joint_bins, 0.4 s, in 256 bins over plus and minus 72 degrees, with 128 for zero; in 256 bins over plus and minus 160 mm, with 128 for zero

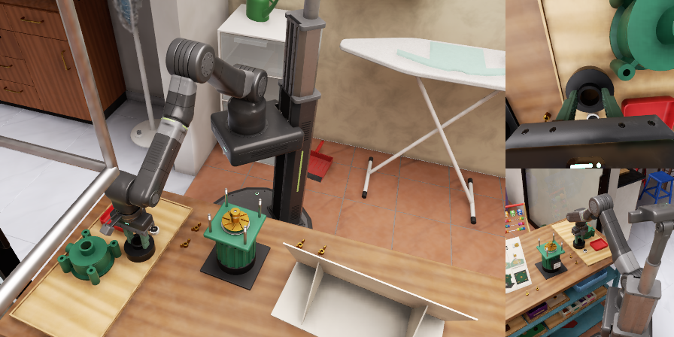R joints -43 61 63 0 56 -2, 557 381 53, 0 0 -100, 70 -71 0, 41. Torso joints 483. Base. Camera 552 1203 1037, -29 -68 -67, -92 38 2

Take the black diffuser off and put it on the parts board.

128 124 128 128 133 132 130 128 128 128 128
